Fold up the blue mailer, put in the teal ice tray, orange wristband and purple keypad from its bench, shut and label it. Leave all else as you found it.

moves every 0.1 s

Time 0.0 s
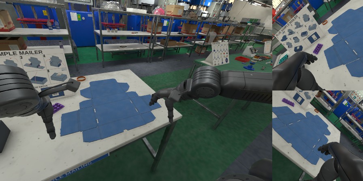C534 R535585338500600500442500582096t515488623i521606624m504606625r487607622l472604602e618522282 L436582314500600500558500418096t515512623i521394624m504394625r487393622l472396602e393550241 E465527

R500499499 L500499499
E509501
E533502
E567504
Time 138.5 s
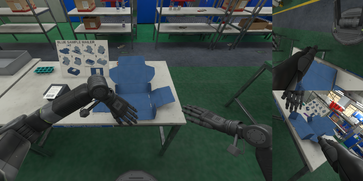C546 R575632315485597519442476578028t555604575i526641600m504653602r482645598l461620588e606616216 L476626331481588544419461543029t555396574i527357597m504347602r482355598l460377585e402595291 E500546

R462502528500497500500 L477501507496483492500
R461502529500497500500e489515539 L477501507496482492500
R461502528500498500500e483515539 L478500507496482492500
R461501528501498500500e481513538 L478500506496483492500
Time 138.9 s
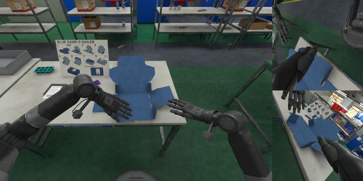C546 R558634328485597518439476576028t555604575i526641600m504653602r483645598l461621588e602622232 L466627333482593533405475519029t555396574i527357597m504347602r482355598l460377585e394596283 E500546

R461501528501497500500e479511537 L478500505496482492500
R461502527501497500500e477510537 L478501505496482492500
R461503526500498500500e475509534 L478500505496483492500
R461504525500498500500e473508532 L478500506496483492500
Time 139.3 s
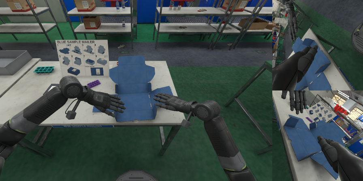C546 R541635339485597518436477573028t555604575i526641600m504653602r483645598l461621588e593626248 L457627335486596523401487495029t555396574i527357597m504347602r482355598l460377585e388595275 E500546

R459505524 L478500506495482492500
R459507521500500500500 L478501505495482493500
R459509519 L479500505496482493500
R458511518499501499500 L479500505496482492500
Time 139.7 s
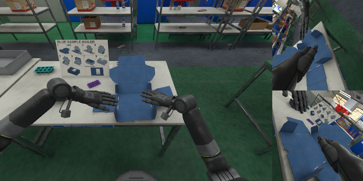C546 R524639348485597517436478573028t555604575i526641600m504653602r483645598l461621588e580628259 L448628337493599513405497469029t555396574i527357597m504347602r482355598l460377585e382594267 E500546

R458511517e473499521 L478500505496483492500
R458511517499501499500e481495523 L478502506496483492500
R459512517e489491526 L479507508497482492500
R461514517500501500500l500499501e494487529 L480513511497482493500
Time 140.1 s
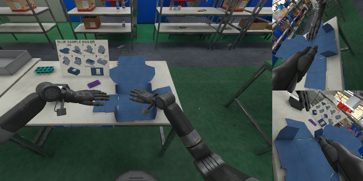C546 R506644356487598515436480574028t555604575i526641600m504653602r483645598l461621588e571626269 L439630340503600507416506445029t555396574i527357597m504347602r482355598l460377585e379593260 E500546

R467522515499501500500l500502497e498486527 L482526516498485494500
R474532512499501499500e499487522 L486538522500487495500
R482541509e494494512 L490547525501490497500
R489542506 L492549525502492498500
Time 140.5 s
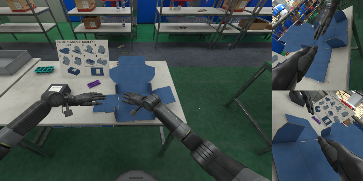C546 R495659361489598514436482575028t555604575i526641600m504653602r483645598l461621588e569621279 L433647349508599507428511431029t555396574i527357597m504347602r482355598l460377585e382599259 E500546

R497533501500500500500 L494550525503493499500
R502521498 L495547523503493499500
R504515496 L497537515
R504514496l499502497 L500526505
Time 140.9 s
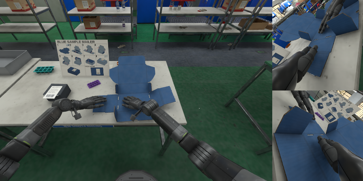C546 R495668360489598514436483575028t555604575i526641600m504653602r483645598l461621588e567623277 L431665358509599510434514426029t555396574i527357597m504347602r482355598l460377585e391607262 E500546

R504514496 L501520500501500500500
R503514496i500502498 L501519499
R503511496i500501499 L501512499m500500499
Ri501500499m500496504 L501508499i500501501
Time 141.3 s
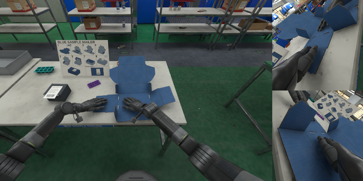C546 R495671361488598516437480575032t555604575i526646594m504657597r482647595l461620588e567624276 L431670359511599513434517427032t555396574i527355595m504343597r482354595l460377585e393610263 E500546

L501506499i500501502m500504504
Lm500503504r500502503
R503506496i502499501m501497505r500497503 L501504497
R503506484497501498500i502498501m501496506 L502504487497501502500i500503503m500504505r500503504
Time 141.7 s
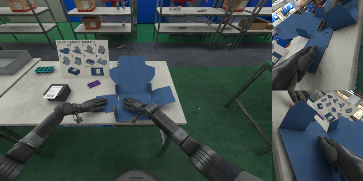C546 R495671360487598517437479575032t555604575i526645595m504657597r482647595l461620588e567624276 L431670358511598513434518427033t555396574i527354594m504343596r482353595l460377585e393610262 E500546

R504506469497502498500i502498501m501494507r501496504 L503504476497502502500i500502503m500505506
R504506460497503498500i502498501m502494508 L503504467497503503500i500503504m500506507
R504506459i502498500m502493508 L502504465497504503500i500504505
R504507459496502498500i502499499m502492509r501497504 L502504465497504502500i501503503m500506508
